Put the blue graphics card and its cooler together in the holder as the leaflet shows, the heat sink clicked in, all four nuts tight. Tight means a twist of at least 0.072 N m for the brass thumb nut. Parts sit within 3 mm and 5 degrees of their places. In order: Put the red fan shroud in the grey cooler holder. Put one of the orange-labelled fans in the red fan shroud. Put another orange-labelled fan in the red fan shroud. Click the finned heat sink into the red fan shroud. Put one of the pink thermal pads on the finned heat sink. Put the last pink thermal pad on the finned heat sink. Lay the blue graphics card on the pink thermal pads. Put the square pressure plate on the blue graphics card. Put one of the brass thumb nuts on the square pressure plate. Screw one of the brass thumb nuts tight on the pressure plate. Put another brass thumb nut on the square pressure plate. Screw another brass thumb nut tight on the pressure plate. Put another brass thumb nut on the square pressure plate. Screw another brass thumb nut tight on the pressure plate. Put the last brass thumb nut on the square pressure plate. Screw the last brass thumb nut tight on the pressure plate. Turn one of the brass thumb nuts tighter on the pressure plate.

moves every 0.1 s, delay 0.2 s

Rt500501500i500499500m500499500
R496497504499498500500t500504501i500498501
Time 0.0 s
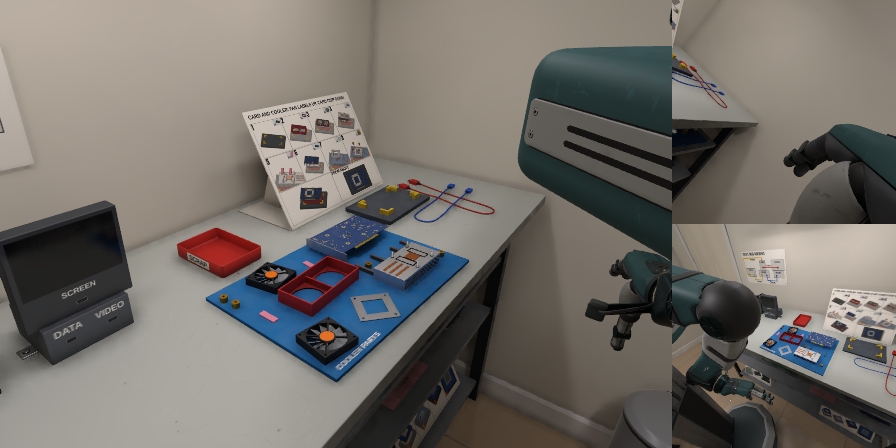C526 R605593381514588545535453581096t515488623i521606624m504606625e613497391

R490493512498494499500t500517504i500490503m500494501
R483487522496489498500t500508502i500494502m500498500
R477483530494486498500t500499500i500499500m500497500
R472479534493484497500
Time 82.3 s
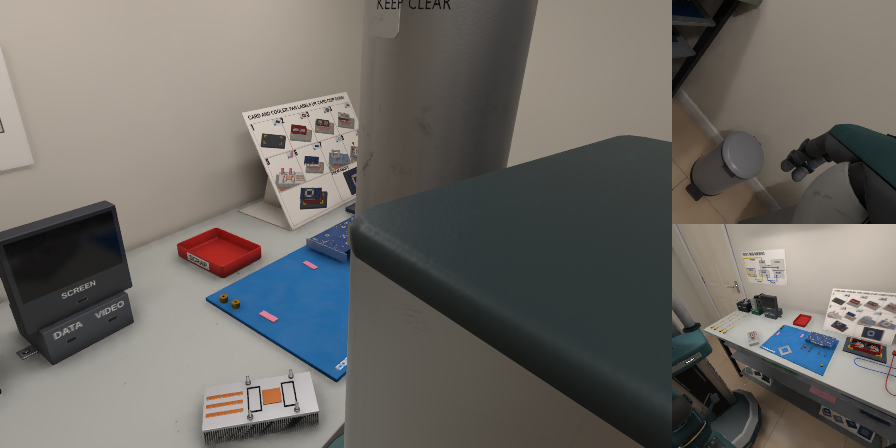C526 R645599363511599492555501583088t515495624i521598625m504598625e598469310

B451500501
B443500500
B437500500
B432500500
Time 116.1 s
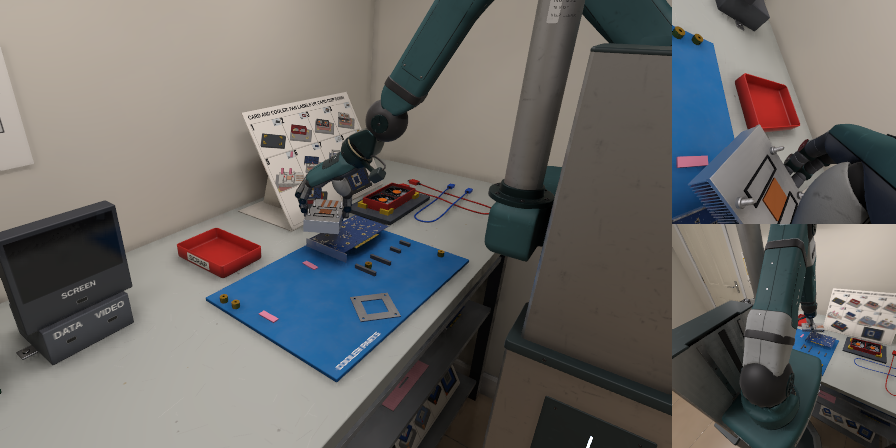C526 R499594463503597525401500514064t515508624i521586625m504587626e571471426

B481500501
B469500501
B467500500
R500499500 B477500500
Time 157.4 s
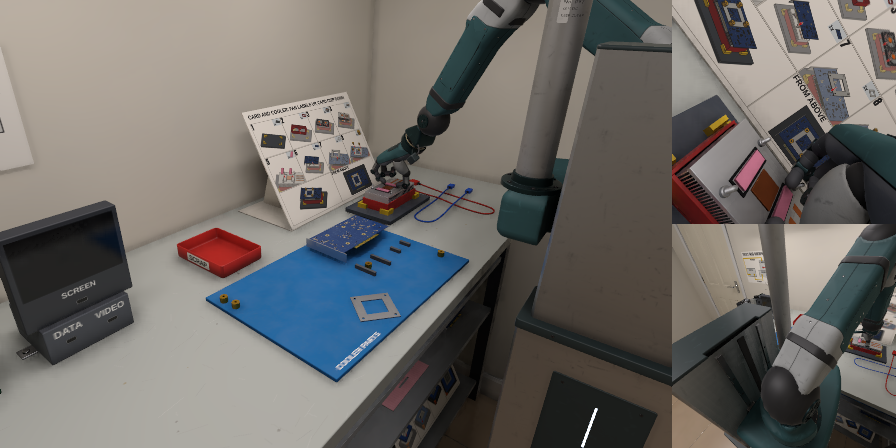C526 R541606533513597519420498560019t517523607i517570607m506544567e590484467

R500500500t500501500i500499500
Rt500501500i500500501
Rt500498500i500502500
Rt500496501i500504500
Rt500496500
hold
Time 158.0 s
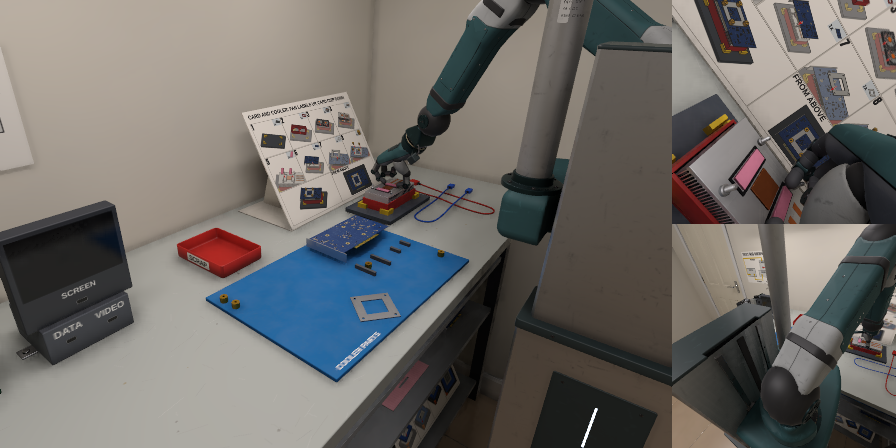C526 R541606533513597519420498560020t516523607i517570607m506544567e590484467

Rm500500501
Rm500499504
Rm500499505
Rm500500505
Rm500500503
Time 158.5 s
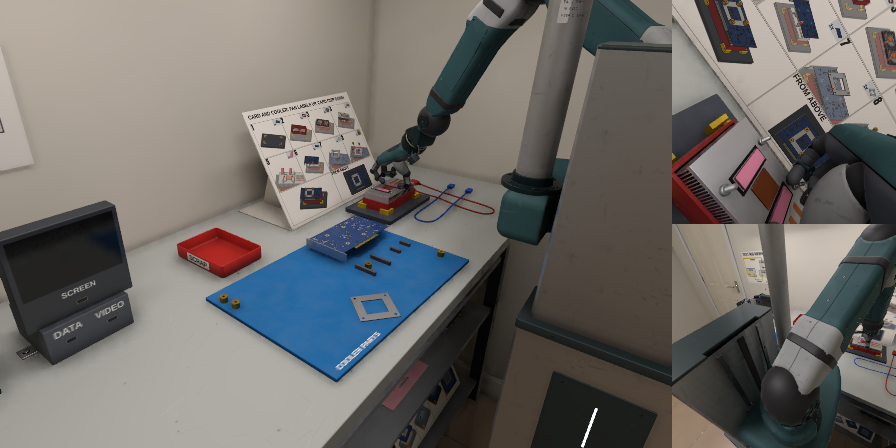C526 R541606533513597519420498560025t517519607i517574607m506544569e590484467

hold
Rm500500501
R500497499
R499493498
R498486497
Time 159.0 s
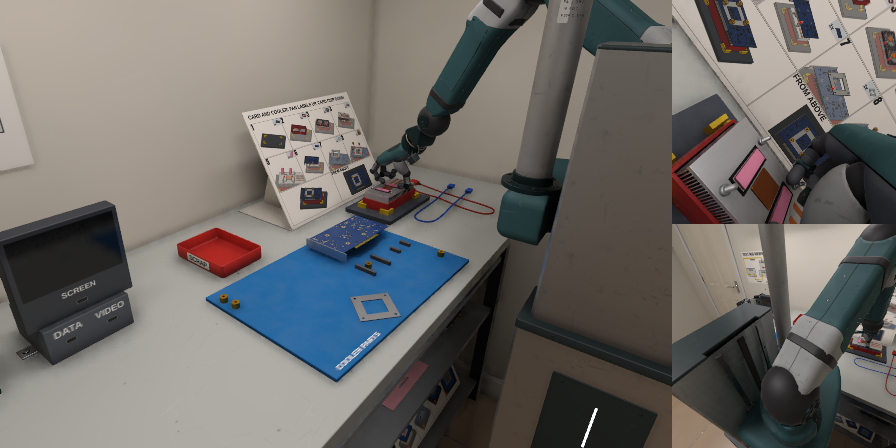C526 R541606533513597519420498560024t517519607i517574607m506543574e590484467

R499478498
R500474499
R500476500
R500483500
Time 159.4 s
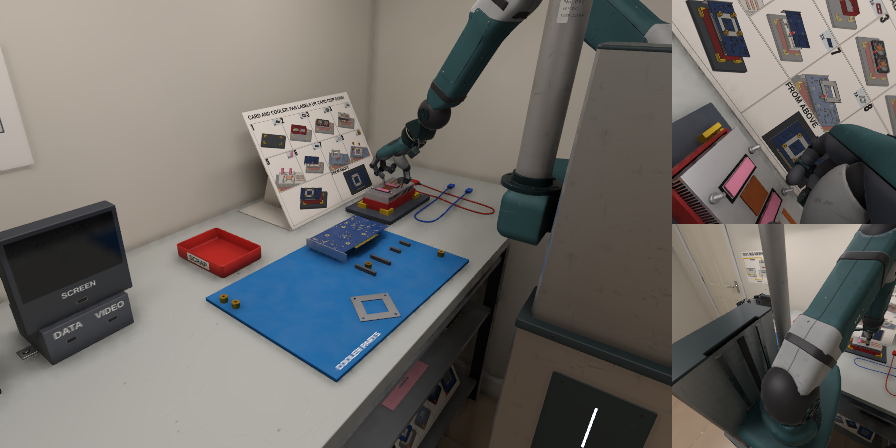C526 R540601532512597519420498560024t517519607i517574607m506544574e592480464

hold
R500498500
hold
hold
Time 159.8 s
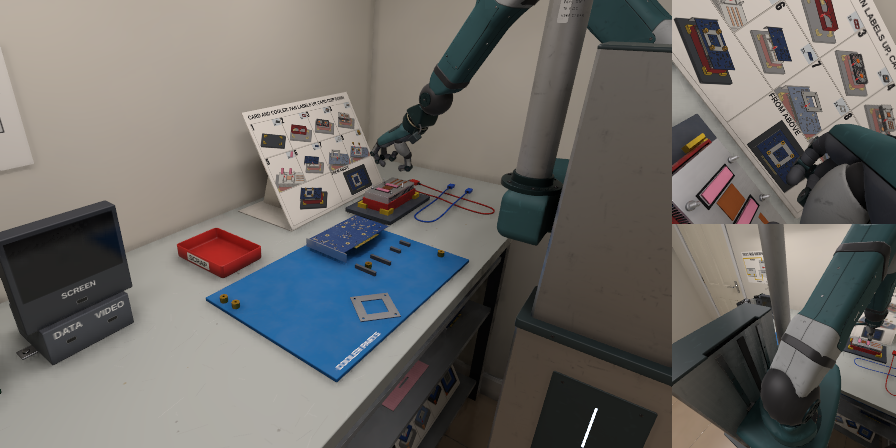C526 R540594532512597519420498560024t517519607i517574607m506544574e594476461

Rt500500501i499501502m500500501
Rt501496508i499508510m499501511
Rt501486516i501519517m499509532
Rt499475515i502524514m498538547
Rt498475508i504519506m499559538
Rt500481501m499553519
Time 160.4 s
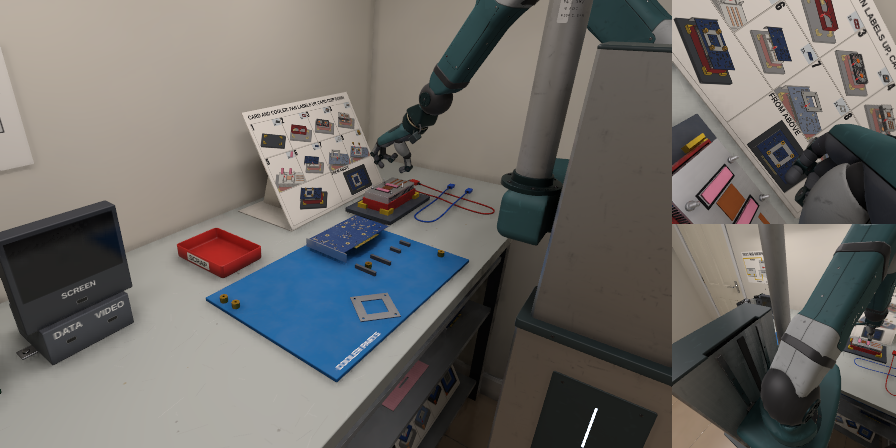C526 R540594532512597519420498560034t518515615i516583619m505544587e594476461

Rt499491499i503506499m500529503
Rm500511499
hold
Rt499502501i501500501m500500499
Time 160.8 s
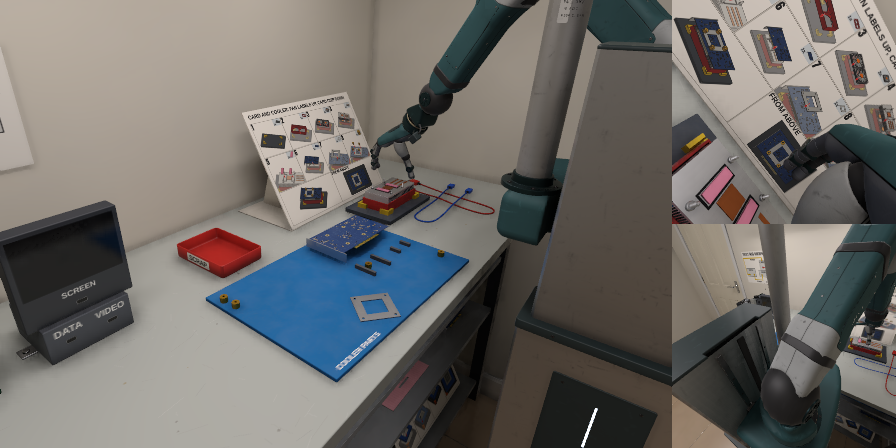C526 R540594532512597519420498560096t517489623i520603625m504603626e594476461

R504499497t500508501i500492501m500495500
R510499492
R516498486499502500500m500494501
R519498484t500504501i500499500m500498500
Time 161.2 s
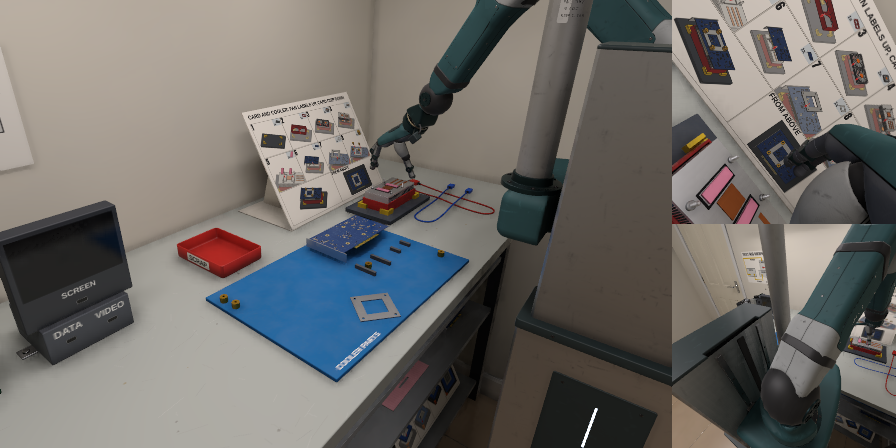C526 R541594532512597519420498560096t515490624i521604625m504604625e594476461

R518498485498502500500t500500501m500497500
R516498488498502500500t500499500
R510499492
hold
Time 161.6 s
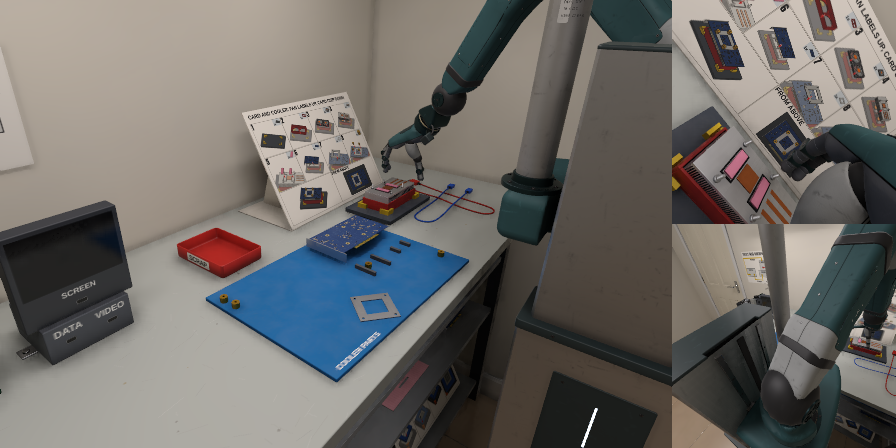C526 R548593526513598518421499562087t515497625i521597625m504599625e597471458

hold
hold
B497500500
R501500500500500500500 B487500500
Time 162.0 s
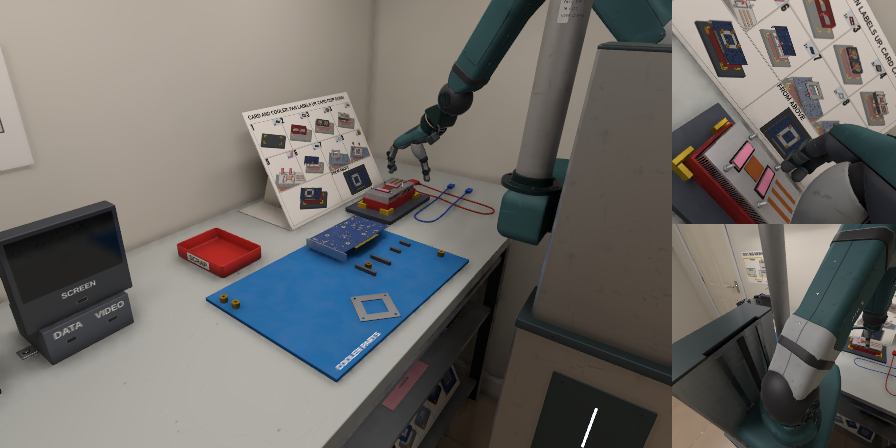C526 R550593524513598517422500563087t515495624i521597625m504598625e598470457

B474500500
R499499498 B461500500
B450500500
B442500500
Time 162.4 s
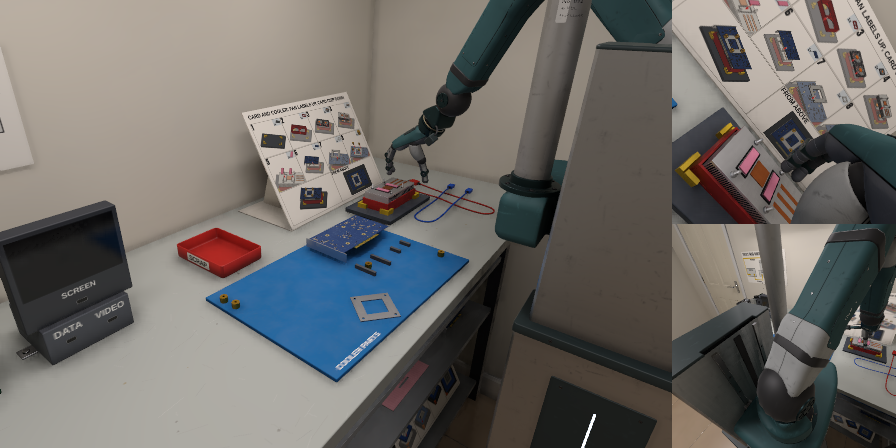C526 R547593520513598516422500563087t515495624i521597625m504598625e595470453

B436500500
B433500500
B433500500
B436500501
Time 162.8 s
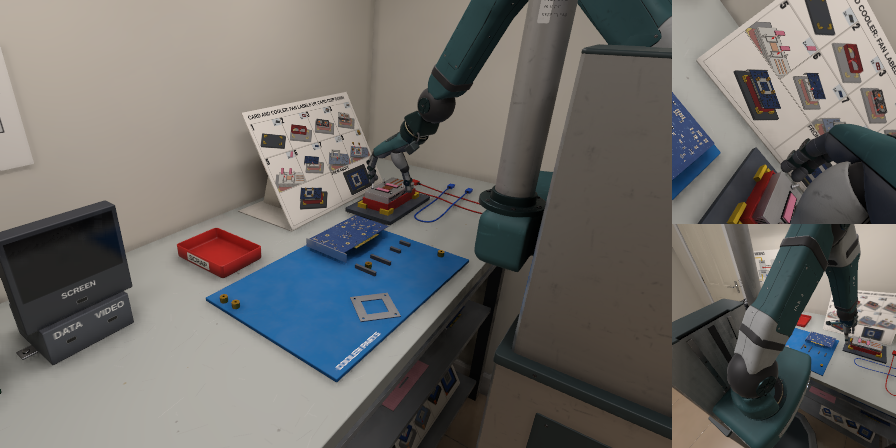C526 R534593501513598517422500563087t515495624i521597625m504598625e582470435

B443500501
B451500500
B462500500
B474500500
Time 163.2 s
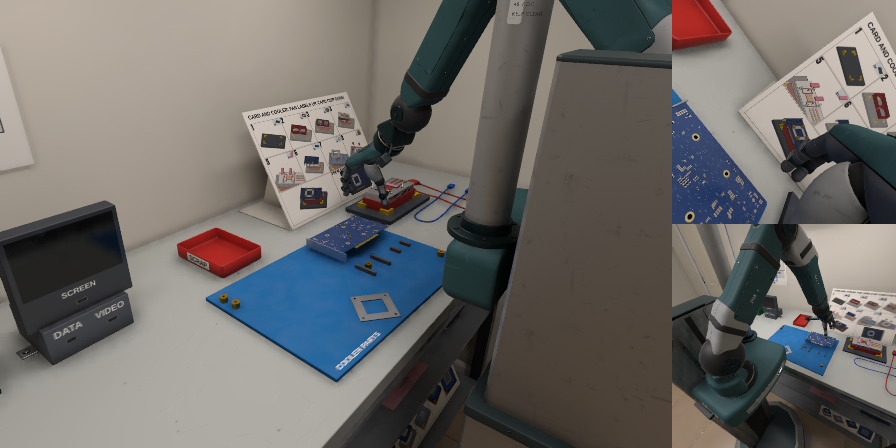C526 R518593480513598517422500563087t515495624i521597625m504598625e566470413

B487500500
hold
hold
hold
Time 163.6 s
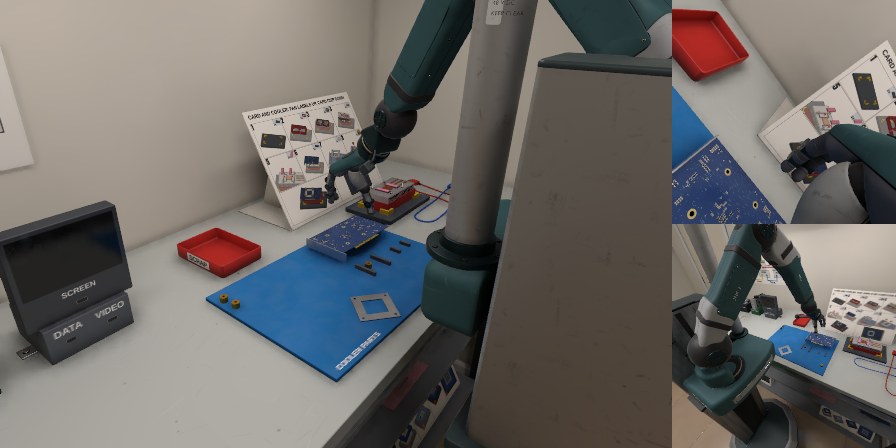C526 R511593470513598517422500563087t515495624i521597625m504598625e559470404

hold
hold
hold
Ri500498500m500504499
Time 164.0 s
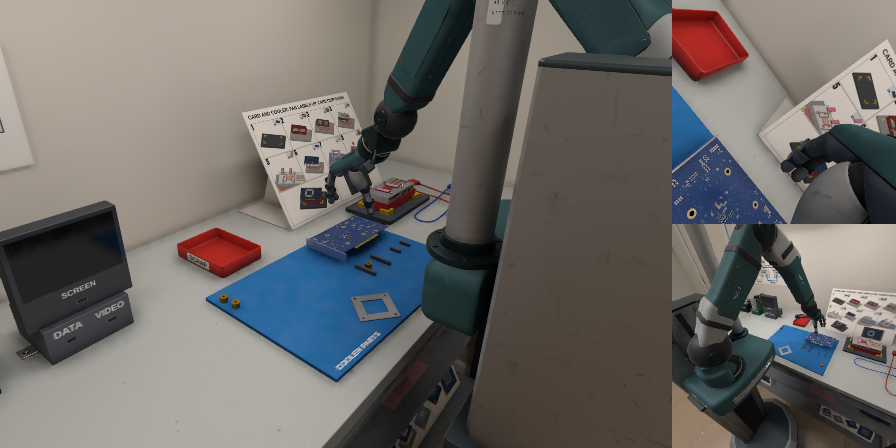C526 R511593470513598517422500563087t515495624i521597625m504598625e559470404

Ri501504499m500504500
Rm500504499
Rm500504499
Ri501504499m500504499
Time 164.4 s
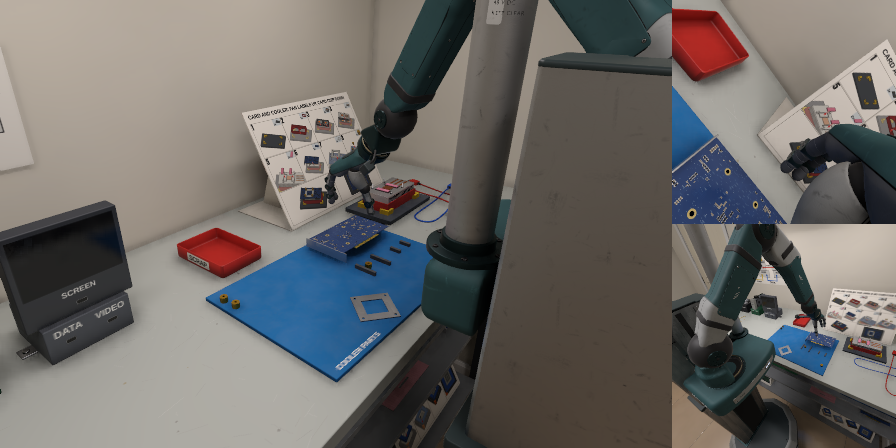C526 R511593470513598517422500563089t515495624i521597625m504601625e559470404

Ri501504499m500504499
Ri500504499m500504499
Ri500504499m500504499
Ri500504498m500504499
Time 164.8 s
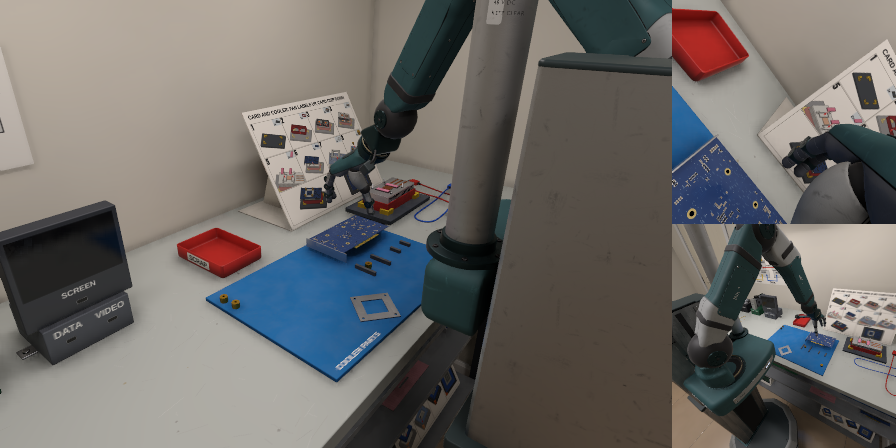C526 R511593470513598517422500563094t515495624i522603624m504605624e559470404

Ri500504498m500504499
Ri500504498m500504499
Ri500504498m500504499
R500502500i500504498m500504499
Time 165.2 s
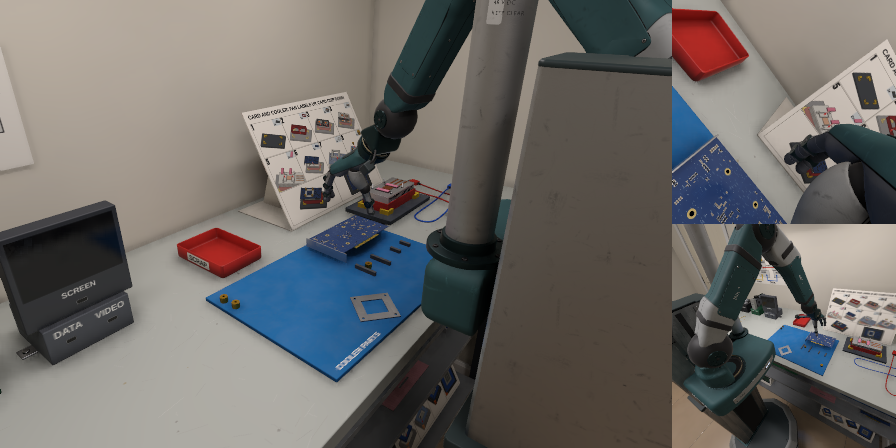C526 R511593470513598517422500563096t515495624i522608622m504610623e559470404

R500511500i501504498m500504499
R500522500i501504498
R500531499i501504498m500502500
R500534499499501500500i500504498
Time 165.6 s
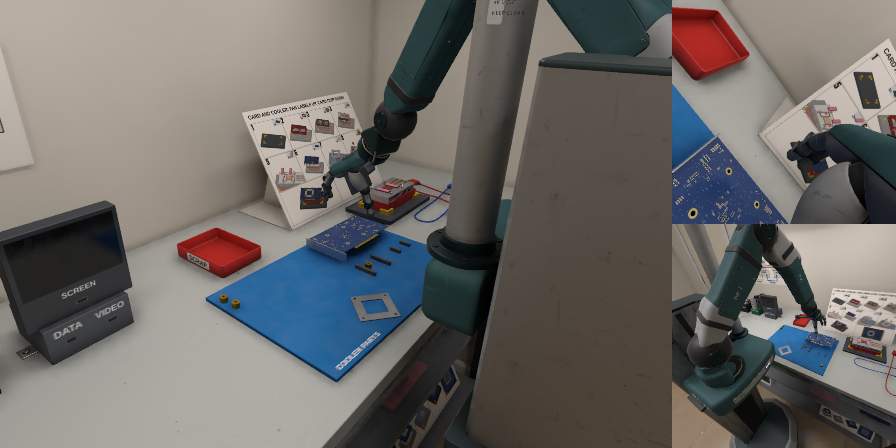C526 R511595470513598517422500563096t515495624i523613620m504615622e559471405

R500529499i500504498m500501500
R500523500500500500500i500504498m500502500
R500519500i500504498
R500517499i500503498
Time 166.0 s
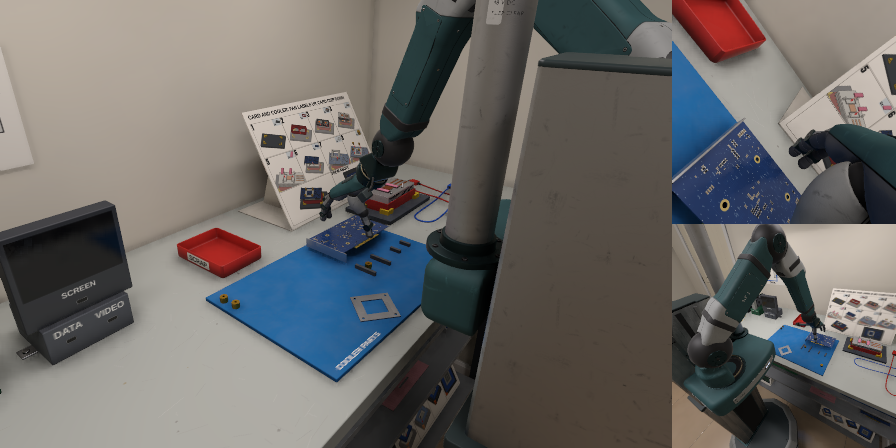C526 R511607470513598515423501563096t515495624i523618617m504617621e554479411

R500510499i500503499m500502500
R500503500
Rm500502500
Ri500503498m500502500
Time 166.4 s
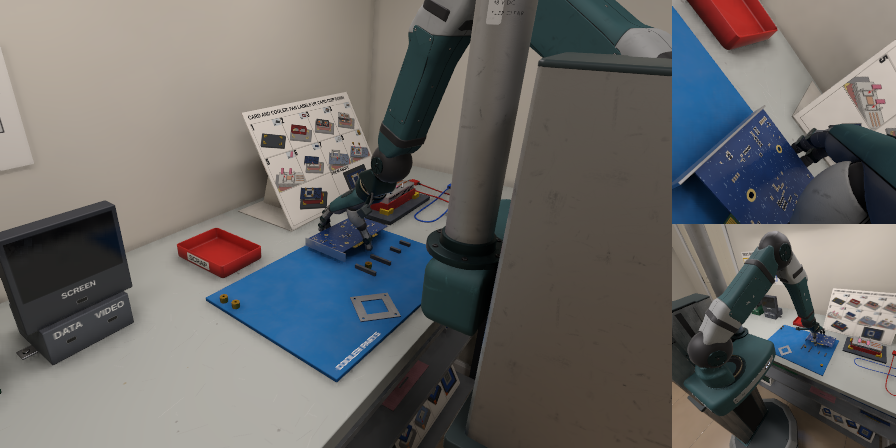C526 R511614470513598516422500563096t515495624i523622615m504619621e552483414

Ri500505497m500503499
Rm500503499
Rm500503499
Ri500501499m500502500
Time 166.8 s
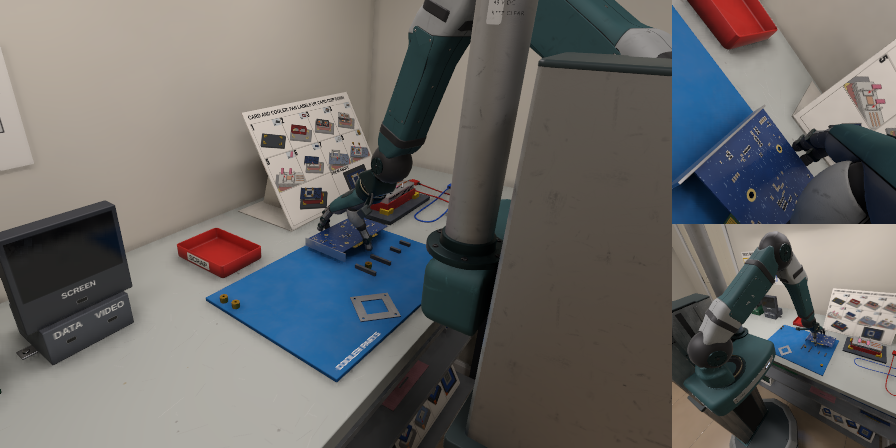C526 R511614470513598516422500563096t515495624i524626613m504622621e552483414

Rm500502500
Rm500502500
Rm500502500
Rm500502500
Rm500491504
Rm500491504
Rm499491503
Rm499491503
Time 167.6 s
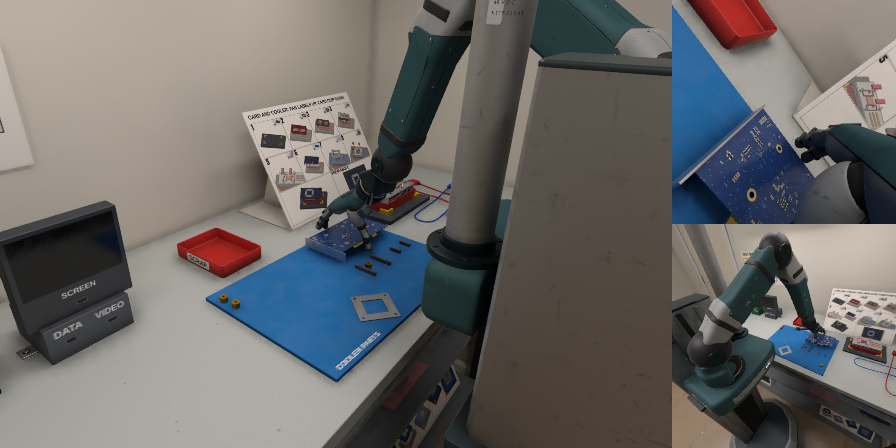C526 R511614470513598516422500563096t516495624i524629611m504626621e552483414

Rm500491503
Rm500491502
Rm500491502
Rm500491502
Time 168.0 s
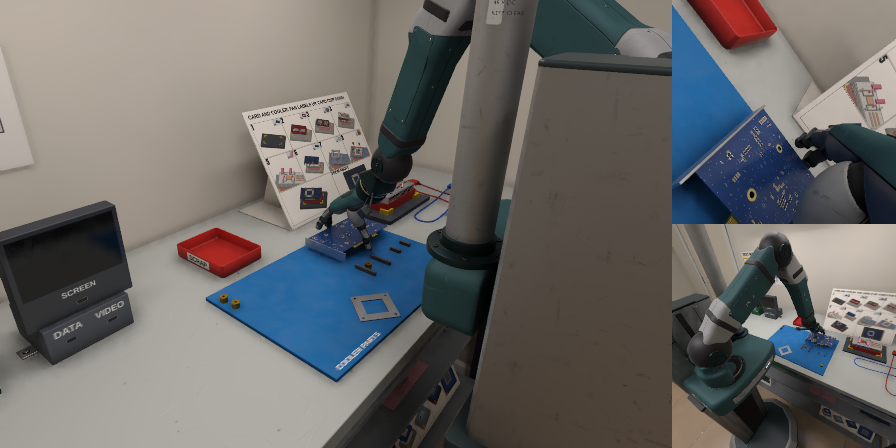C526 R511614470513598516422500563096t515495624i524629611m503613626e552483414

Rm500491502
Rm501491502
Rm501491501
Rm501491501
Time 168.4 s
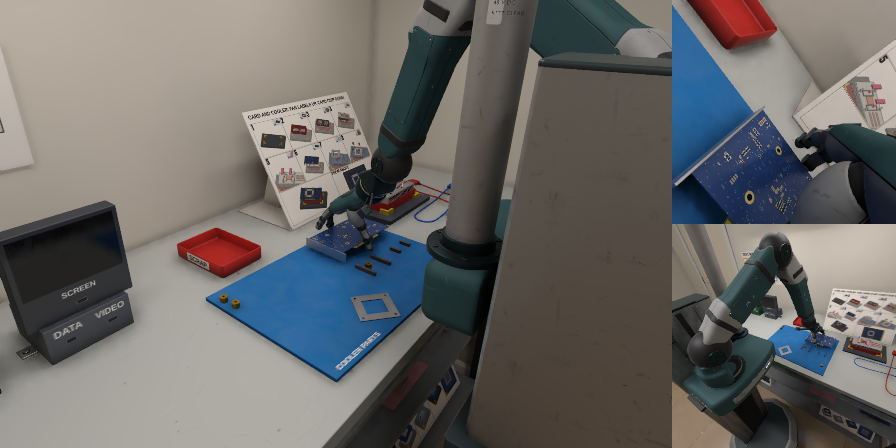C526 R511614470513598516422500563096t516493624i524629611m503606627e552483414

Rm501491501
hold
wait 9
R500489500
R501478500
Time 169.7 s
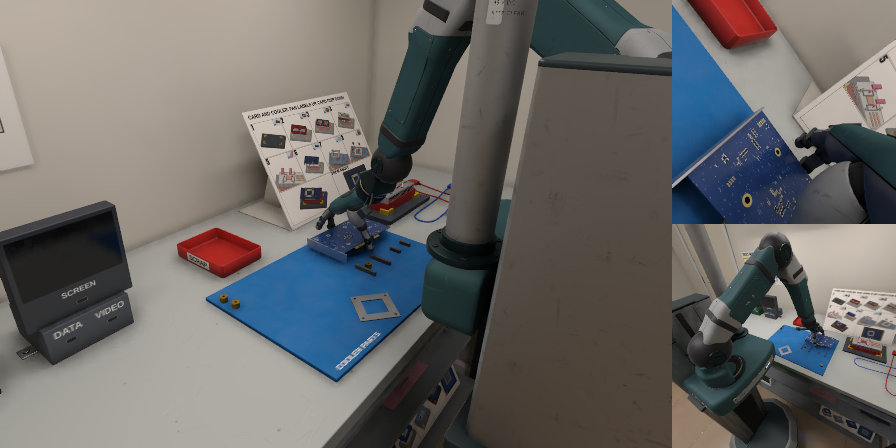C526 R511614470513598516422500563096t516490623i524629611m505602628e552483414

R501469499
R501467499
R499466500
R496468501
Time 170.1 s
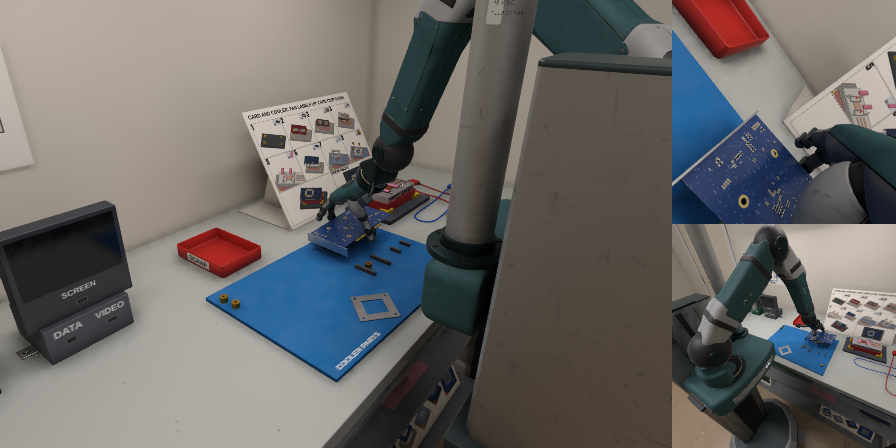C526 R511607470513598516422500563096t516490623i524629611m505602628e554478411

R487475505500498500500
R478484508500497500500
R476495509500497500500
R480501507500498500500
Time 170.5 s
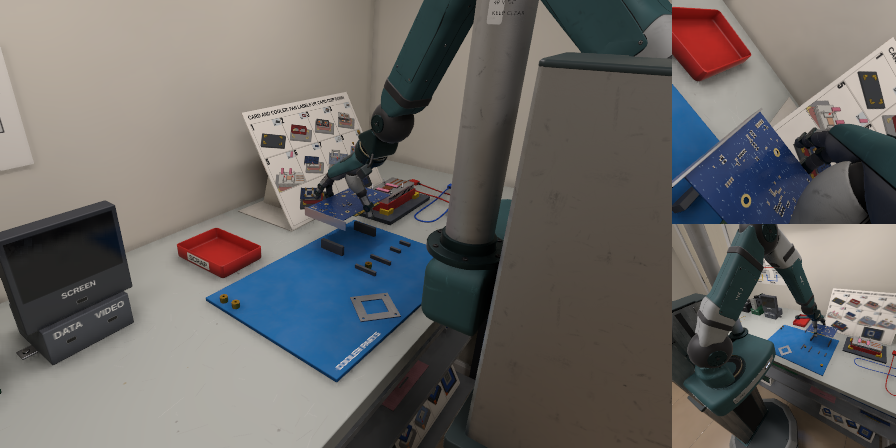C526 R509594471513598516422500562096t516490623i524629611m505601628e558471405

R488502504
hold
hold
hold
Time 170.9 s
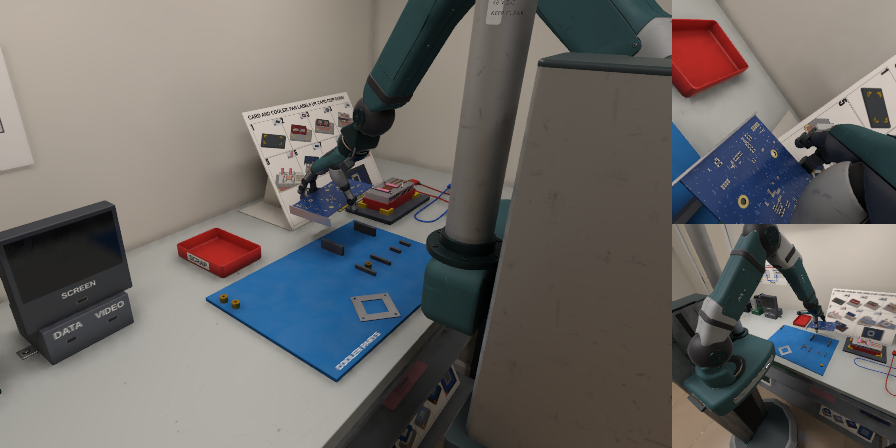C526 R501593474513598516420500560096t516490623i524629611m505601628e555474406

R492499490500499501500
R484499481499498502500
R482499478498498502500
R484500481498499502500
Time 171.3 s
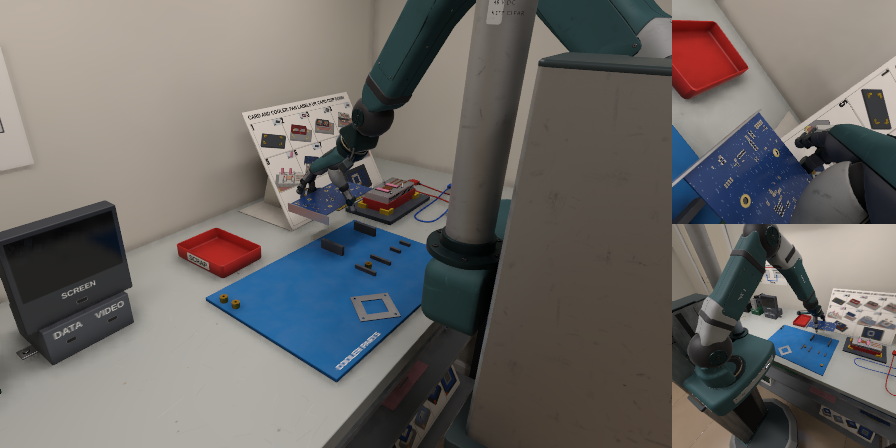C526 R499593473512598516419500559096t516490623i524629611m505601628e554474405

R490500488
hold
hold
hold
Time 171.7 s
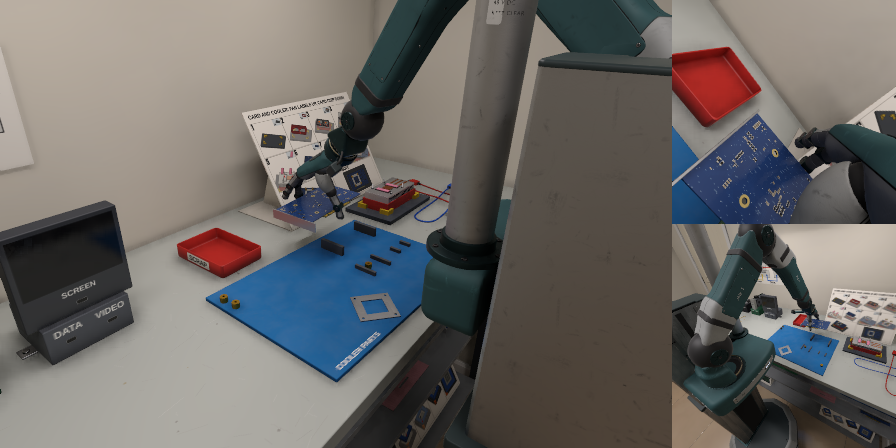C526 R493593465509599514418499558096t516490623i524629611m505601628e552473402

hold
B506500500
B516500500
B529500500
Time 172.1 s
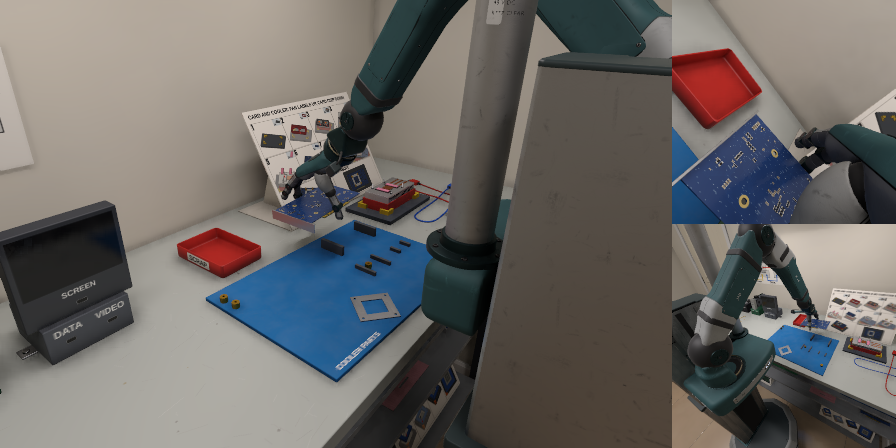C526 R493593465509599514418499558096t516490623i524629611m505601628e552473402

B540500499
B550500499
B558500499
B564500499
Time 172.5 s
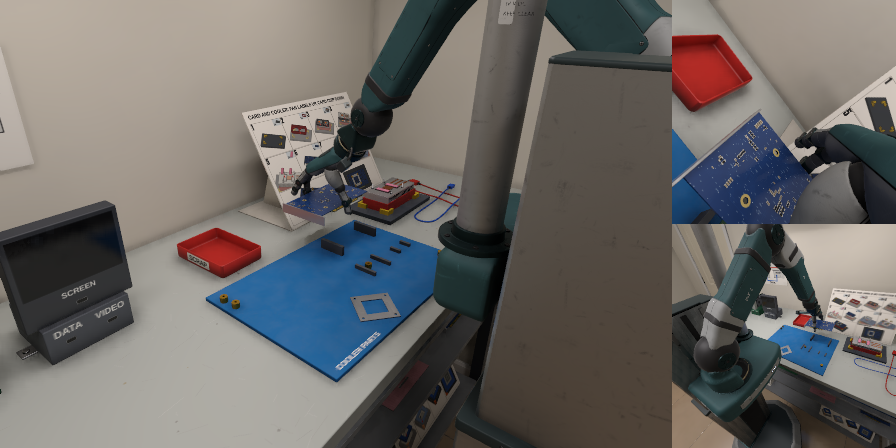C526 R499593473509599514418499558096t516490623i524629611m505601628e558473411

B568500499
B569500499
B568500500
B565500500
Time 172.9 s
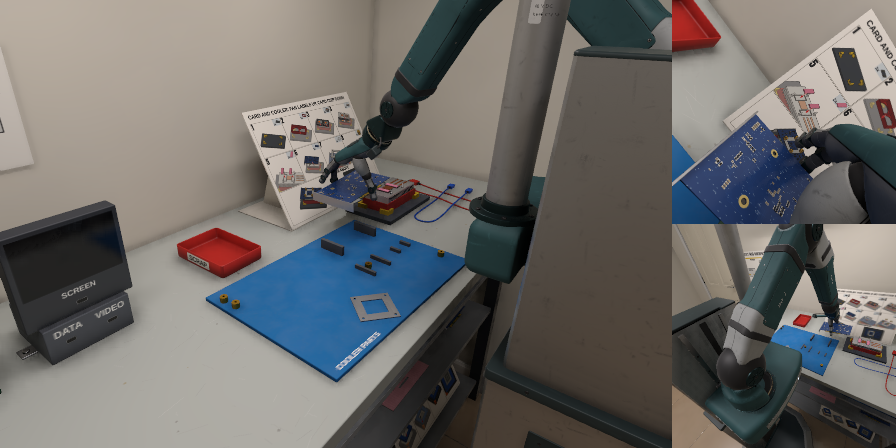C526 R515593494509599514419499558096t516490623i524629611m505601628e573473432

B559500499
B551500499
B541500500
B531500500
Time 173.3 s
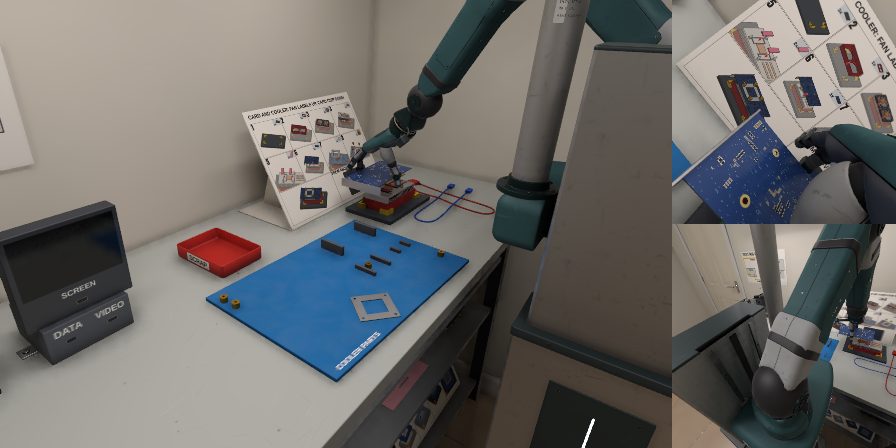C526 R531593516509599514419499558096t516490623i524629611m505601628e589473453

B519500500
hold
hold
hold
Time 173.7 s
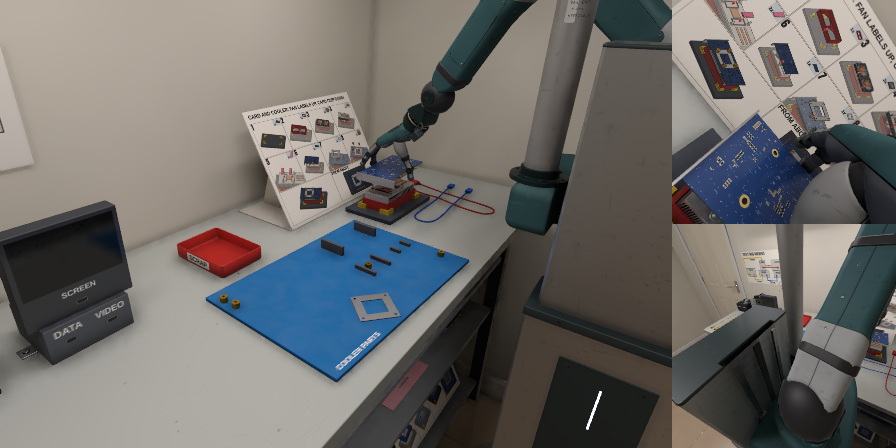C526 R539593527509599514419499558096t516490623i524629611m505601628e597473464

hold
hold
hold
hold
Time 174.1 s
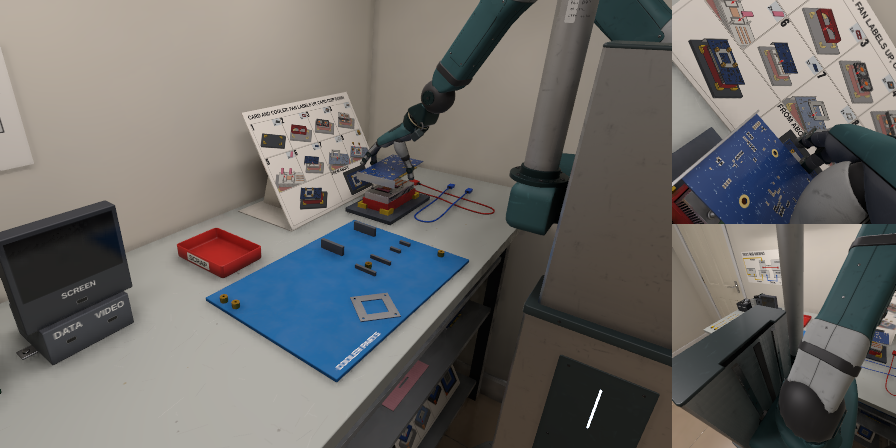C526 R539593527509599514419499558096t516490623i524629611m505601628e598473464

hold
hold
R500509501499500499500
R500519502
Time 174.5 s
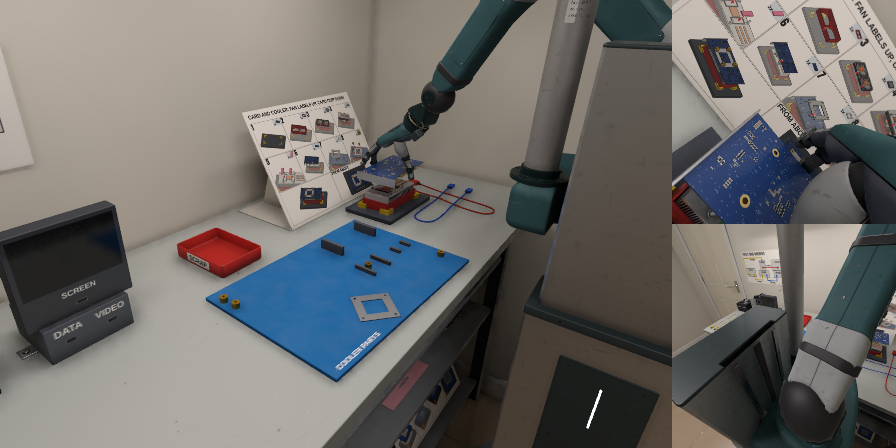C526 R539593527509599514419499558096t516490623i524629611m505601628e598473464

R500522503499500499500
R500518502
R501510500
hold
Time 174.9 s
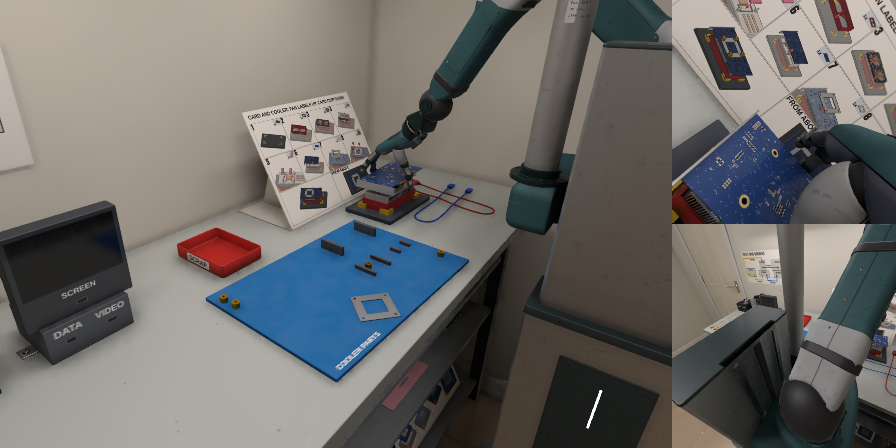C526 R539600528511599513419501558096t516490623i524629611m505601628e595477467

hold
R500501500
R500504500
R500505500
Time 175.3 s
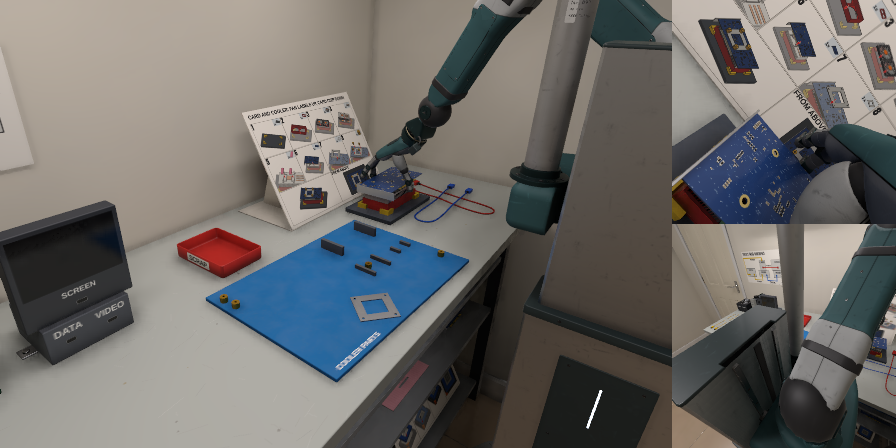C526 R539602528511599513419501558096t516490623i524629611m505601628e594479468

R500505499
R500505499
R500505500
R500503500
